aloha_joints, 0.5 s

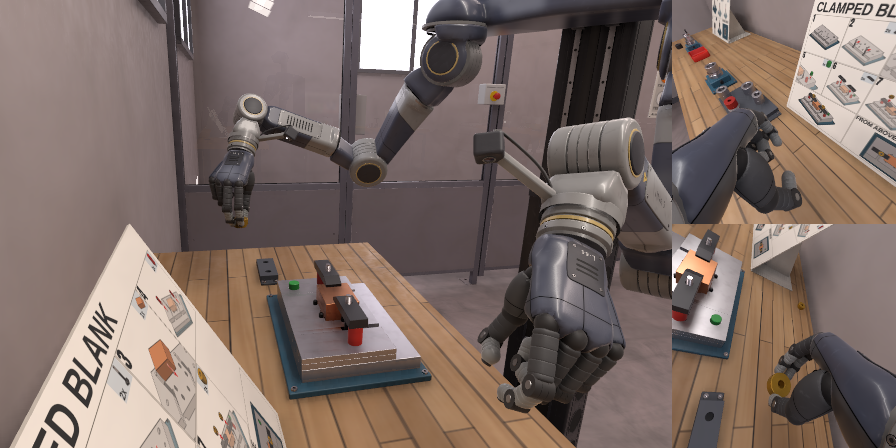R joints 73 43 -46 78 65 -91 -61, 458 -424 972, 0 0 -100, 75 66 0, 25, tips 15 26 124, 24 66 125, 7 66 125, -10 43 56, -22 42 51. L joints 14 18 -16 101 -8 -77 56, 560 222 986, 30 -30 -91, -70 -71 0, 22, tips 17 -21 106, 17 -72 108, 6 -44 74, -10 -41 66, -21 -39 59. Torso joints 679. Base. Camera 871 383 1212, -62 -74 -27, -77 63 3
[0.247, 0.320, -0.285, 1.760, -0.143, -1.339, 0.976, 0.22, 0.017, -0.021, 0.106, 0.017, -0.072, 0.108, 0.006, -0.044, 0.074, -0.010, -0.041, 0.066, -0.021, -0.039, 0.059, 1.275, 0.747, -0.800, 1.366, 1.127, -1.594, -1.062, 0.26, 0.015, 0.026, 0.124, 0.024, 0.066, 0.125, 0.007, 0.066, 0.125, -0.010, 0.043, 0.056, -0.022, 0.042, 0.051, 0.679, 0.000, 0.000, 0.000]

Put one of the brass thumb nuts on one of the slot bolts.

[0.247, 0.321, -0.284, 1.762, -0.143, -1.343, 0.976, 0.23, 0.017, -0.021, 0.106, 0.016, -0.072, 0.108, 0.006, -0.044, 0.074, -0.010, -0.041, 0.066, -0.021, -0.040, 0.059, 1.238, 0.742, -0.876, 1.462, 1.228, -1.736, -1.204, 0.10, 0.017, 0.039, 0.120, 0.023, 0.059, 0.123, 0.006, 0.060, 0.123, -0.010, 0.043, 0.056, -0.021, 0.041, 0.052, 0.678, 0.000, 0.000, 0.000]
